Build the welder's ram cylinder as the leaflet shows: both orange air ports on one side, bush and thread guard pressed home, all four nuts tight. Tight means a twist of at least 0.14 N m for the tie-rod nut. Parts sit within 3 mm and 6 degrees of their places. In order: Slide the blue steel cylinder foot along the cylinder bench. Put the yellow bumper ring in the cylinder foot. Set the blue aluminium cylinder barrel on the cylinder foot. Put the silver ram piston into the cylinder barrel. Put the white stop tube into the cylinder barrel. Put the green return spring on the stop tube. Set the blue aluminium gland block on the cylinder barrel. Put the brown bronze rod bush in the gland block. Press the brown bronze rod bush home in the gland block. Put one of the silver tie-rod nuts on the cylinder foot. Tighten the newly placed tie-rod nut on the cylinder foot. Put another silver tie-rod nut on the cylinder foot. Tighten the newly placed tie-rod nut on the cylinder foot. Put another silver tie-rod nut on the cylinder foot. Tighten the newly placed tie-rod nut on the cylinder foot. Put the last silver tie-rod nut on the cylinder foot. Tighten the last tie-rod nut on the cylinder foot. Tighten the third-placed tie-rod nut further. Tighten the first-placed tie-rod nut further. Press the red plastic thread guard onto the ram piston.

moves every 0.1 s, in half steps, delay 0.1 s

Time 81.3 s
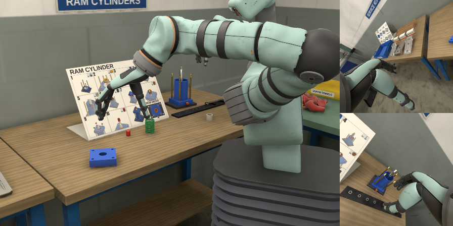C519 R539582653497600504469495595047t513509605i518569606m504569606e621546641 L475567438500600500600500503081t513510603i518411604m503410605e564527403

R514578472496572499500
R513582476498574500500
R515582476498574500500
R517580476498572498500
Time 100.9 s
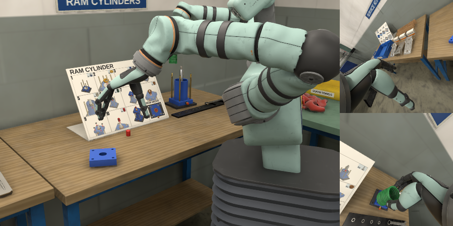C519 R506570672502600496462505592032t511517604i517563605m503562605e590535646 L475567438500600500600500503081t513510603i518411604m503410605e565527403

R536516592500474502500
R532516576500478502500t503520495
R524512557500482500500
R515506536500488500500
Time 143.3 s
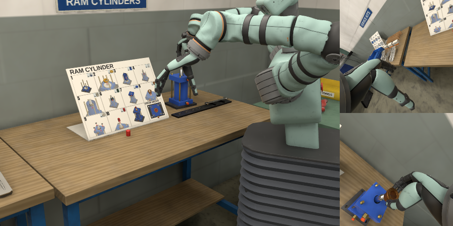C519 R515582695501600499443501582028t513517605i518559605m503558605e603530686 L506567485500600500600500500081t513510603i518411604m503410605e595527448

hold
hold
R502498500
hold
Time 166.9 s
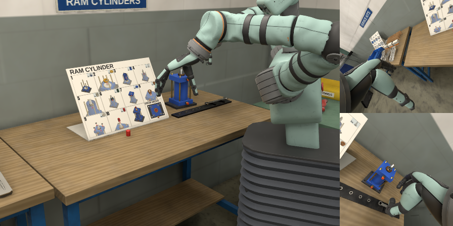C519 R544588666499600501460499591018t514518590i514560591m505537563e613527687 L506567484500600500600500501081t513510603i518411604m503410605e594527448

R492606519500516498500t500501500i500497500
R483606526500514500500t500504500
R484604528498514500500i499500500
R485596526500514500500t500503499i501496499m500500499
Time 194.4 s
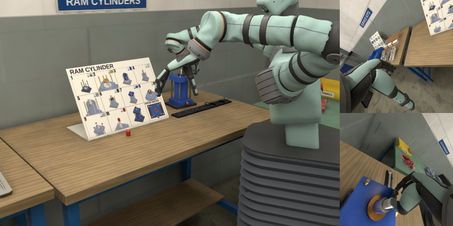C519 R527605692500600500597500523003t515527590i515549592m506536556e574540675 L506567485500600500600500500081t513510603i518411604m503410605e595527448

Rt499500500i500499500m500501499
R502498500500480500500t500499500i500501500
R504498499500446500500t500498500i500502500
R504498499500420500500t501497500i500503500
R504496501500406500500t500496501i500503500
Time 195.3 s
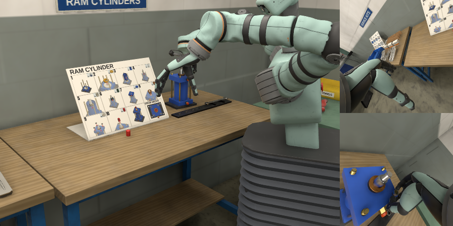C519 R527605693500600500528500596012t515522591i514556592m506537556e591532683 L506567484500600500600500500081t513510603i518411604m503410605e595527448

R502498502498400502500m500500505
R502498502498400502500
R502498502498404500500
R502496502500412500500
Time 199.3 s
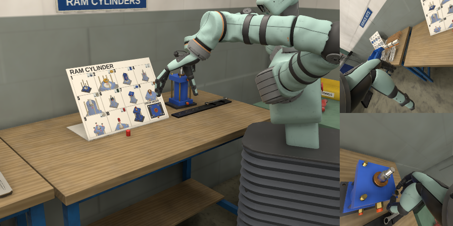C519 R527605693500600500497500600012t514522590i514558591m505537560e598532686 L506567485500600500600500500081t513510603i518411604m503410605e595527448

R502496502498400500500i500499500
R503498504498408502500
R503498504498422502500
R503498504498454502500
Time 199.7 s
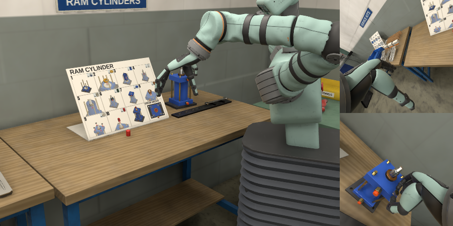C519 R527605693501600500431500572012t514522590i514557591m505537562e614537691 L506567485500600500600500500081t513510603i518411604m503410605e594527448

R501496504498484502500
hold
R502498500500502500500
hold
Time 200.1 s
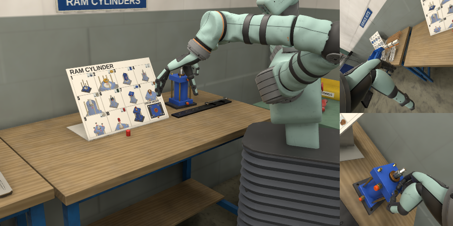C519 R527605693500600500421500562012t514522590i514557591m505537562e616537691 L506567485500600500600500500081t513510603i518411604m503410605e594527448

hold
R502496500500492500500t500502500i500497500
R502496500500484500500t500505500i500495500
R502498500500488500500
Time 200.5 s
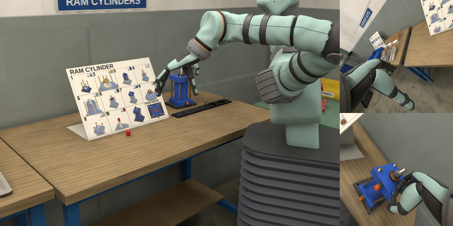C519 R527605693500600500419500559010t515523590i514556592m505537562e617538691 L506567485500600500600500500081t513510603i518411604m503410605e594527448

R502498500500502500500i501495500
R502498498500536500500
R504496497500570500500t500501500
R502496498500594500500t500500499i500497498
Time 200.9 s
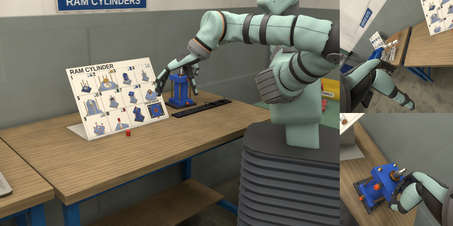C519 R527605693500600500429501571004t514527590i515551592m505537562e612537691 L506567485500600500600500501081t513510603i518411604m503410605e594527448

R502498498500604500500t501508495i502490494m500500498
R502498498502608500500t502515491i503484490m500500497e407480466
R501496496502608500500t502514492i502487492
R501494496502608500500t502513494i501488494m500500497
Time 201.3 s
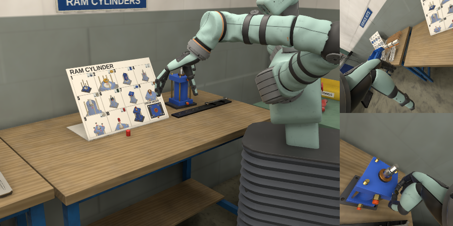C519 R528605693499600499500501600001t514528589i516548590m505537560e594533684 L506567485500600500600500501081t513510603i518411604m503410605e594527449

R502494498502610498500t503511495i501490495
R502494498502610498500t503510496i499491496m501500497
R502496498502606500500t504508497i499494497
R500496498500598500500t503505498i500496498m500500497
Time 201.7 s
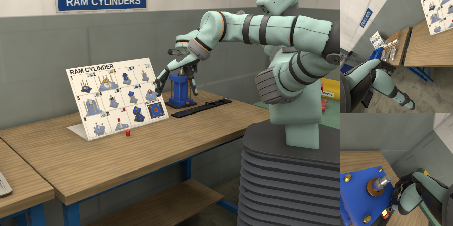C519 R528605693500600500573500568002t514528590i515548591m505537557e579536677 L506567484500600500600500501081t513510603i518411604m503410605e595527448

R502498498500584500500t502504498i501497499
R502498500500550500500t501502499i500498499m500500498
R502496500500516500500t501501499m500501499
R502498500i500499499m500501501
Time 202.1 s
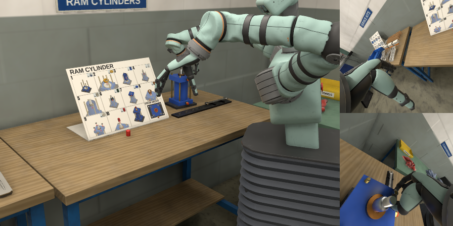C519 R527605692500600500597500524003t515527590i516549592m505537554e574540675 L506567485500600500600500500081t513510603i518411604m503410605e595527448

R502498500500500500500m500500502
hold
hold
Rt500501500i500499500m500500499
R502496502500494500500t500499500i500501500
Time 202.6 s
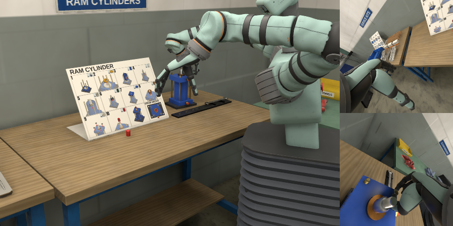C519 R527605692500600500597500524004t515527590i516550591m505537556e574540675 L506567485500600500600500500081t513510603i518411604m503410605e595527448

R502496502500464500500t500498500
R504498501500432500500t500498500i500502500
R504498499500412500500t500497500i500503500
R504496499500402500500t500496500i500504500
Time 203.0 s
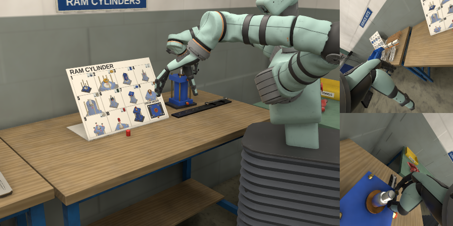C519 R527605693500600500582500557006t515525590i516551591m505537555e579536677 L506567485500600500600500500081t513510603i518411604m503410605e595527448

R504496501500398500500t500498500i499504500
R503498504500398502500i499503500m500500502
R502498502498398502500m500500504
R502498502498400500500m500500505
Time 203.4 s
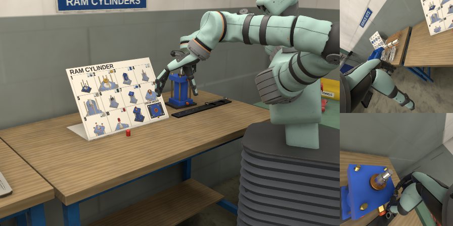C519 R527605693500600500518500598011t515523590i515555591m505537556e594532684 L506567484500600500600500500081t513510603i518411604m503410605e595527448

R502496502500400500500m500500504
R503498504500400500500
R501498504498406500500m500500502
R500496502498420502500
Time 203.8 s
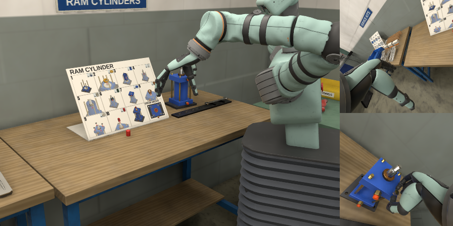C519 R527605693501600500444500583011t515523590i515556591m505537560e611536690 L506567485500600500600500500081t513510603i518411604m503410605e595527448

R502498502498454502500
Rm500500501
hold
hold
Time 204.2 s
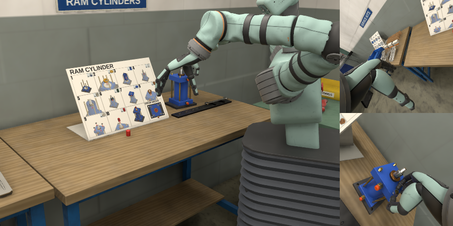C519 R527605693500600500422500563011t515523590i515556591m505537562e616538691 L506567485500600500600500501081t513510603i518411604m503410605e594527448

R502496502
R502496502500500500500
R502496500500492500500t500504500i500495500
R502498500500480500500
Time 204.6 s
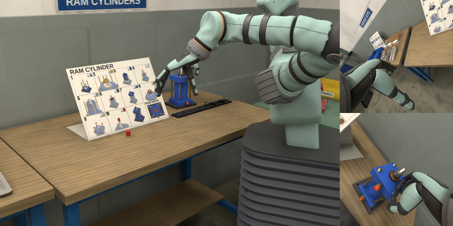C519 R527605693500600500422500562011t515523590i515556591m505537562e616538691 L506567485500600500600500500081t513510603i518411604m503410605e594527448

R502498500500480500500
Rt500503500i501497500
R502498500500516500500i500498500
R502498500500548500500
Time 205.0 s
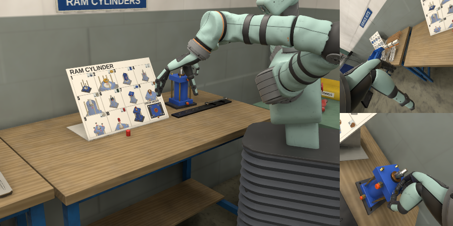C519 R527605693500600500417500556004t515527590i515551592m505537562e617538692 L506567485500600500600500500081t513510603i518411604m503410605e594527448

R502498498500572500500t500500499i500497498
R502498498500584500500t501508496i502490495m500500498
R502498498500590500500t502514492i503485491m500500497e424476476
R504496497502594500500t502513494i503488493
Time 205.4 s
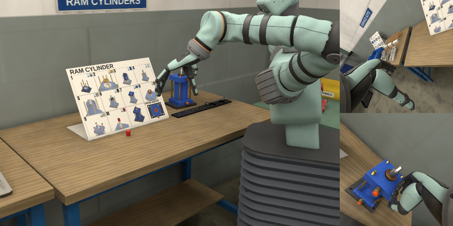C519 R527605693500600499458501591002t515528589i516549590m505537561e604535688 L506567485500600500600500501081t513510603i518411604m503410605e594527448

R504494497502594500500t502512495i502489495m500500497
R501496496502592500500t502510496i502491496
R502496498502594498500t501508496i501493497m500500497
R502496498500594498500t501506497i501494497
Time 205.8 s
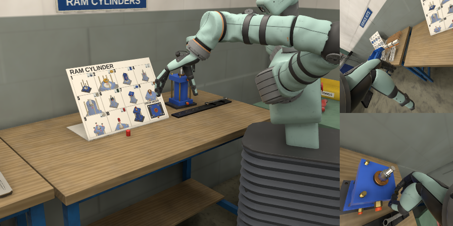C519 R528605693499600500527501596002t514528590i516548591m505537558e588533682 L506567485500600500600500501081t513510603i518411604m503410605e595527448

R502498498500594500500t501504498i500496498m500500497
R502498498502592500500t501503499i500497499
R502496498502588500500t501502499i500498499
R502496498500580500500i500499499
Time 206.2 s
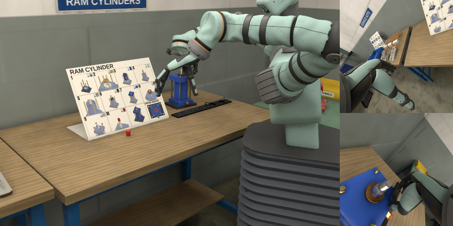C519 R527605693500600500584500555003t514527590i515548591m505537555e577537676 L506567485500600500600500501081t513510603i518411604m503410605e595527448

R500498498500558500500t501501499i500499499m500500501
R500498500500526500500i500499500m500500502
Rt501503499i501497499
Rt501504498i501495498
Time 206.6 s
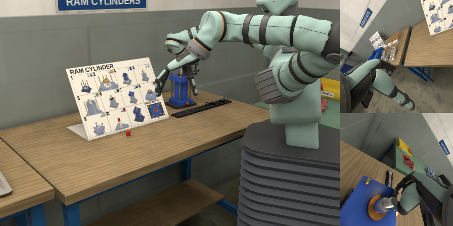C519 R527605692500600500597500523004t515527590i515550592m505537556e573540675 L506567485500600500600500500081t513510603i518411604m503410605e595527448

Rt501505499m500501499
R502498500m500500498
Rt500503499i500496499
Rt500501500i500499500m500499500
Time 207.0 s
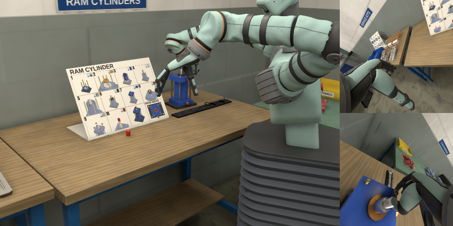C519 R527605692500600500597500523003t515528590i515549591m505537555e574540675 L506567485500600500600500501081t513510603i518411604m503410605e595527448

R502498500500494500500t500499500i500501500m500500502
R502498500500464500500t500498500
R504498501500432500500t500497500i500502500m500500501
R504498501500412500500t500497500i500503500
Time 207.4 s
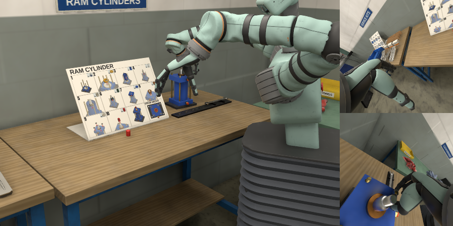C519 R527605692500600500591500542005t515526590i515551591m505537556e577537676 L506567485500600500600500500081t513510603i518411604m503410605e595527448

R504498501500402500500t500496500i500505500
R502496502498398500500t500498499
R502496502498398500500i500504500
R502498502500398500500t499500500i499502500m500500502
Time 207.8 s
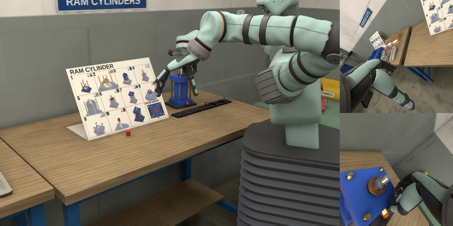C519 R527605693500600500537500593010t515523590i515555591m505537556e589532682 L506567484500600500600500500081t513510603i518411604m503410605e595527448

R502498502500398502500t500500501m500500504
R502498502498400502500m500500504
R503498504498400500500
R503498504498406500500
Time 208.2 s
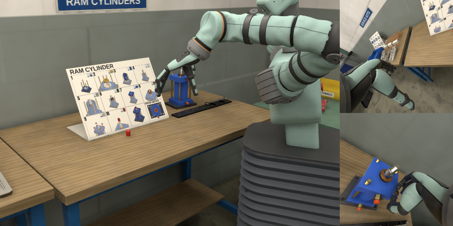C519 R527605693500600500461500592011t515523590i514556591m505536560e607535689 L506567484500600500600500500081t513510603i518411604m503410605e595527448

R503498504498422502500m500500501
R503498504500454502500
hold
hold
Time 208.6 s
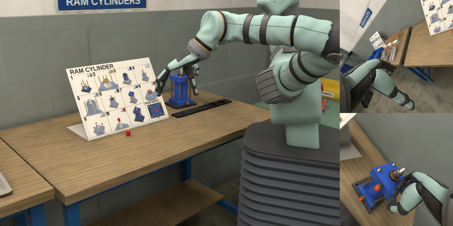C519 R527605693500600501423500563011t515523590i514556591m505536561e615537691 L506567485500600500600500501081t513510603i518411604m503410605e594527448

hold
R502498500498492500500t500503500i500498500m500500502
R502498500498484500500t500505500i500495500
R502498502500488500500m500500501
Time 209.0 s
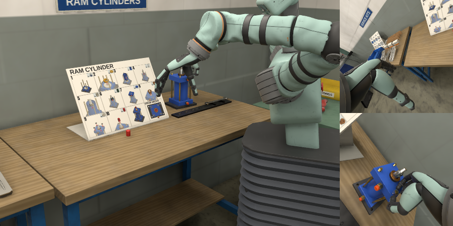C519 R527605693500600500420500560009t515524590i514556591m505536562e617538692 L506567485500600500600500500081t513510603i518411604m503410605e594527448

R502498502500502500500i501496500
R502498500500536500500i500497500
R502498498500572500500t500501498i501497498m500500499
R502498498500592500500t501508495i502491495m500500498
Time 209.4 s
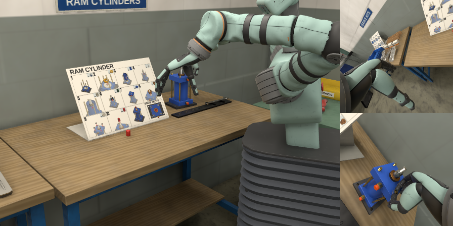C519 R527605693500600499430500572004t515527591i515551591m505536562e612537691 L506567485500600500600500501081t513510603i518411604m503410605e594527448

R502496498500604500500t502514492i503486492m500500497e412476471
R502496498502608500500t502513493i502488493
R502494498502608498500t502514494i502488495m500500497
R502494498502608498500t502512495i501490496m500500497
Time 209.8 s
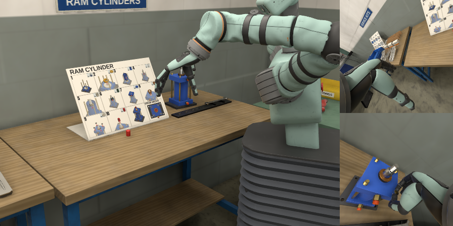C519 R528605693499600499501501600001t514528589i516548589m506536559e594533684 L506567485500600500600500501081t513510603i518411604m503410605e594527448

R502496498502608500500t502511495i501492496
R502496498502608500500t502509496i501493497m500500497
R502496498500606500500t503506497i501496498
R500496498500598500500t502504498i500497499m500500497
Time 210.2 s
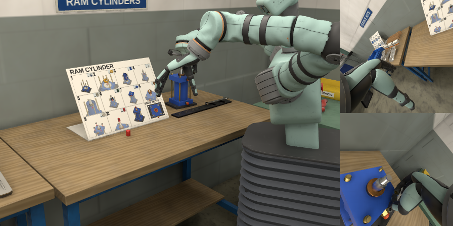C519 R527605693499600500573500568002t514528590i515548591m506537556e579536677 L506567484500600500600500501081t513510603i518411604m503410605e595527448

R500498500500586500500t502503499i500498499
R502498500500552500500t501501499i500499499m500501499
Rm500501501
Rm500500502
